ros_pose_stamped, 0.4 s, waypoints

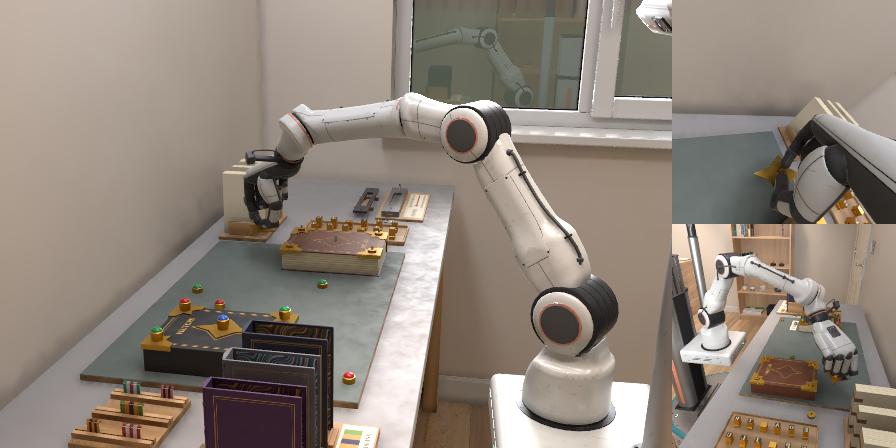R 706 -417 879, 5 -3 -100, 65 -76 5, 3, tips 25 48 156, 26 80 158, 9 64 89, -14 60 80, -31 59 73. Base. Camera 297 1259 1423, 13 -95 -30, -99 -14 1
pose: {position: {x: 0.7057, y: -0.4174, z: 0.8795}, orientation: {x: 0.938, y: 0.345, z: 0.016, w: 0.022}}
gripper: {position: 0.0026}
thumb: {thumb_x: 0.0246, thumb_y: 0.0482, thumb_z: 0.1556}
index: {index_x: 0.0256, index_y: 0.0801, index_z: 0.1577}
middle: {middle_x: 0.0091, middle_y: 0.0640, middle_z: 0.0893}
ring: {ring_x: -0.0144, ring_y: 0.0601, ring_z: 0.0801}
little: {little_x: -0.0309, little_y: 0.0593, little_z: 0.0727}
base: {forward: 0.0000, left: 0.0000, turn_left: 0.000}

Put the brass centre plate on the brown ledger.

pose: {position: {x: 0.6606, y: -0.4113, z: 0.9588}, orientation: {x: 0.986, y: 0.162, z: 0.008, w: 0.022}}
gripper: {position: 0.0005}
thumb: {thumb_x: 0.0265, thumb_y: 0.0629, thumb_z: 0.1487}
index: {index_x: 0.0290, index_y: 0.0663, index_z: 0.1493}
middle: {middle_x: 0.0091, middle_y: 0.0641, middle_z: 0.0894}
ring: {ring_x: -0.0147, ring_y: 0.0605, ring_z: 0.0798}
little: {little_x: -0.0303, little_y: 0.0592, little_z: 0.0727}
base: {forward: -0.0001, left: -0.0002, turn_left: 0.000}
